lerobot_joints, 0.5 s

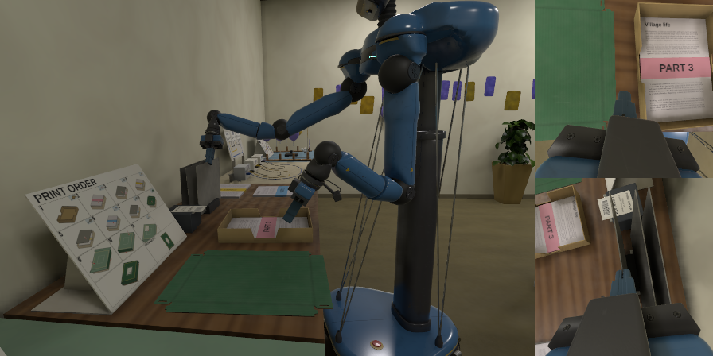R joints 7 57 52 31 -103 -79, 736 -185 220, 11 49 -87, 98 -18 2, 1. L joints 24 -10 133 20 -98 -35, 428 287 104, 49 -16 -86, -31 -95 0, 0. Torso joints 604. Base. Camera 506 1138 395, -2 -98 -19, -100 3 -4
{"right_j1.pos": 7.1, "right_j2.pos": 56.6, "right_j3.pos": 51.8, "right_j4.pos": 30.7, "right_j5.pos": -103.3, "right_j6.pos": -78.7, "right_grip.pos": 1, "left_j1.pos": 24.2, "left_j2.pos": -9.8, "left_j3.pos": 132.8, "left_j4.pos": 20.5, "left_j5.pos": -98.4, "left_j6.pos": -35.0, "left_grip.pos": 0, "t1.pos": 603.5, "forward.pos": 0.0, "left.pos": 0.0, "turn_left.pos": 0.0}

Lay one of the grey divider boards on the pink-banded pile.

{"right_j1.pos": 7.2, "right_j2.pos": 55.5, "right_j3.pos": 62.8, "right_j4.pos": 34.6, "right_j5.pos": -109.0, "right_j6.pos": -65.6, "right_grip.pos": 0, "left_j1.pos": 24.2, "left_j2.pos": -9.8, "left_j3.pos": 132.9, "left_j4.pos": 20.5, "left_j5.pos": -98.5, "left_j6.pos": -35.0, "left_grip.pos": 0, "t1.pos": 603.5, "forward.pos": 0.1, "left.pos": 0.0, "turn_left.pos": 0.0}
